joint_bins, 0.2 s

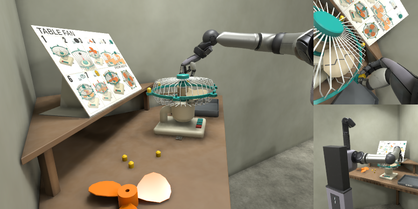R joints 144 89 43 105 -98 -62 18, 485 -372 955, -1 0 -100, 100 0 -1, 7, tips 13 31 104, 20 49 105, 4 51 105, -9 36 47. Torso joints 715. Base. Camera 349 541 1096, 30 -92 -27, -95 -30 -4

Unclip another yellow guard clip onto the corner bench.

136 118 135 126 135 114 133 0 127 128 128 128 128 128 128 127 127 128 128 128 128 128 128 128
